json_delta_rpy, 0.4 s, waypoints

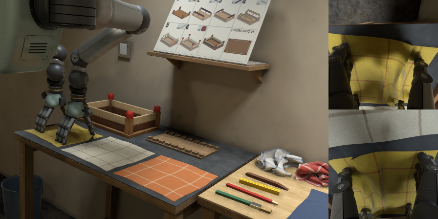R 398 29 18, 1 0 -100, -97 23 -1, 126, tips 0 -76 145, 23 74 147, 0 74 147, -23 74 146. L 440 191 18, 1 0 -100, 97 -24 1, 126, tips 0 76 145, 23 -74 146, 0 -74 147, -23 -74 146. Base. Camera -612 -873 480, 86 44 -24, 48 -88 9

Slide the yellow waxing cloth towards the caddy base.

{"right": {"position": {"x": -0.4, "y": -0.5, "z": -3.3}, "rotation": {"roll": 0.0, "pitch": -0.1, "yaw": 0.0}, "index": {"index_x": 0.0, "index_y": 1.0, "index_z": 0.5}, "middle": {"middle_x": 0.0, "middle_y": 1.1, "middle_z": -0.7}, "ring": {"ring_x": 0.0, "ring_y": -1.0, "ring_z": 0.1}}, "left": {"position": {"x": -0.8, "y": 0.0, "z": -3.8}, "thumb": {"thumb_x": 0.0, "thumb_y": -0.2, "thumb_z": 0.1}, "index": {"index_x": 0.0, "index_y": -0.8, "index_z": -0.3}, "middle": {"middle_x": 0.0, "middle_y": -0.4, "middle_z": -1.1}, "ring": {"ring_x": 0.0, "ring_y": -0.1, "ring_z": -0.1}}, "base": {"forward": -0.2, "left": 0.1, "turn_left": 0.0}}
